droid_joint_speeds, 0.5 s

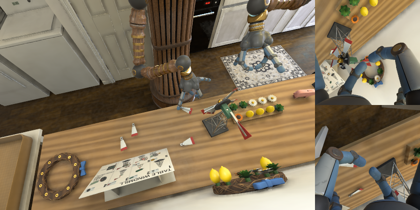R joints 36 28 -67 124 33 -109 25, 579 -11 897, 23 28 -93, 85 41 33, 17, tips 0 -18 163, 146 0 158, 0 18 163, -144 0 160. L joints 62 84 -77 138 57 -90 -17, 649 238 1151, 64 -1 -77, -2 100 -3, 13, tips 0 16 163, 146 0 157, 0 -16 163, -146 0 158. Torso joints 333. Base. Camera 1043 -287 1754, -47 2 -88, 20 97 -9

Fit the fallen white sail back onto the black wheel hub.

[-0.02, 0.29, 0.00, -0.17, 0.26, -0.09, 0.68, 0.91, 0.000, 0.000, 0.000, 0.000, 0.000, 0.000, 0.000, 0.000, 0.000, 0.000, 0.000, 0.000, 0.00, 0.00, 0.00, 0.00, 0.00, 0.00, 0.00, 0.94, 0.000, 0.000, 0.000, 0.000, 0.000, 0.000, 0.000, 0.000, 0.000, 0.000, 0.000, 0.000, 0.000, 0.000, 0.000, 0.000]
